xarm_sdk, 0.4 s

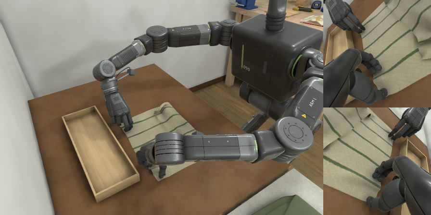R 638 -138 15, 1 0 -100, -1 100 0, 41, tips 15 17 125, 24 73 126, 6 73 125, -10 40 66, -21 39 59. L 635 116 15, 0 0 -100, -1 100 0, 41, tips 15 -18 125, 24 -74 126, 6 -74 125, -10 -40 66, -22 -39 60. Base. Camera 843 542 619, -38 -70 -60, -87 50 -3
right.set_servo_cartesian([638.4, -137.9, 15.3, 180.0, 0.3, -179.7])
right.set_gripper_position(366)
right.move_thumb(14.6, 16.8, 124.8)
right.move_index(24.0, 73.1, 125.6)
right.move_middle(6.3, 73.2, 125.2)
right.move_ring(-9.9, 40.3, 66.0)
right.move_little(-21.3, 39.2, 59.4)
left.set_servo_cartesian([634.8, 116.5, 15.3, -179.9, 0.3, -179.7])
left.set_gripper_position(361)
left.move_thumb(14.5, -18.2, 124.7)
left.move_index(24.0, -74.1, 125.7)
left.move_middle(6.3, -73.8, 125.3)
left.move_ring(-10.0, -40.4, 65.9)
left.move_little(-21.6, -38.9, 59.6)
base.move(0.0, 0.0, 0.0)

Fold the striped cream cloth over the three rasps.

right.set_servo_cartesian([637.9, -134.1, 11.1, 179.9, 0.1, -179.6])
right.set_gripper_position(228)
right.move_thumb(15.5, 25.3, 123.9)
right.move_index(24.1, 63.7, 124.8)
right.move_middle(6.3, 65.2, 125.2)
right.move_ring(-9.9, 40.2, 65.4)
right.move_little(-21.0, 39.2, 59.4)
left.set_servo_cartesian([635.4, 112.8, 11.1, -180.2, 0.1, -179.7])
left.set_gripper_position(232)
left.move_thumb(15.4, -25.8, 124.7)
left.move_index(24.0, -65.2, 125.8)
left.move_middle(6.3, -65.8, 125.3)
left.move_ring(-10.0, -40.3, 65.4)
left.move_little(-21.1, -39.7, 59.0)
base.move(0.0, -0.1, 0.0)
